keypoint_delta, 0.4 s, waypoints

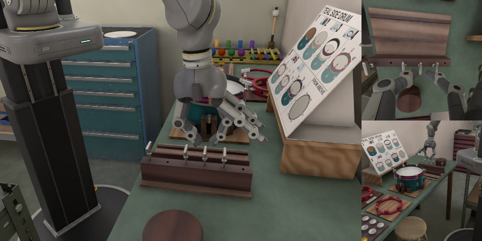R 51 328 531, 11 99 -2, 98 -11 -18, 16, tips 0 -20 176, 30 124 157, 0 19 178, -30 124 157. Base. Camera 468, -1 47 88, 100 2 0

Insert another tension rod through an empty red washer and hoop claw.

R501530500496500500505499499t500501500i500500500m500500500r500499500 B500500500
